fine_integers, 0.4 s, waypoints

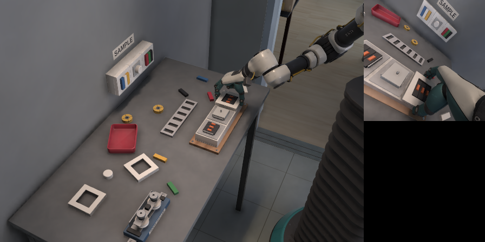R 348 -444 61, 0 0 -100, 60 -80 0, 79, tips 15 -1 125, 24 92 125, 6 93 125, -10 43 56, -22 41 51. Base. Camera 1017 541 1042, -31 -66 -68, -90 43 0
34769,-44358,6075,29823,9858,34,7860,1548,-88,12461,2366,9239,12508,616,9305,12500,-1040,4273,5588,-2198,4140,5113,0,0,0

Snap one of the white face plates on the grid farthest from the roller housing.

34322,-44367,4075,29768,9981,48,6349,1663,3127,12361,2246,7547,12604,611,8062,12429,-1046,4326,5526,-2125,4056,5201,-16,-2,-2
